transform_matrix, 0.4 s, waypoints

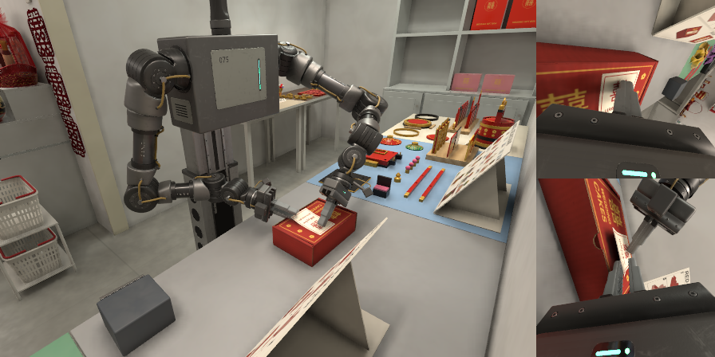R 380 -39 88, 92 34 -20, 21 0 98, 11. L 471 -12 86, 0 -67 -74, 0 -74 67, 0. Base. Camera 884 -626 577, -65 63 -43, 71 71 -4
right matrix: -0.333 0.208 0.920 0.380 0.941 0.002 0.340 -0.039 0.069 0.978 -0.196 0.088; gripper: 0.011
left matrix: 1.000 0.002 0.005 0.471 0.005 -0.741 -0.672 -0.012 0.002 0.672 -0.741 0.086; gripper: 0.000
base: 0.000 0.000 0.000

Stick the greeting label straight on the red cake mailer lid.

right matrix: -0.334 0.209 0.919 0.366 0.940 0.003 0.341 -0.044 0.069 0.978 -0.197 0.094; gripper: 0.014
left matrix: 1.000 0.006 0.003 0.470 0.007 -0.742 -0.671 -0.012 -0.002 0.671 -0.742 0.085
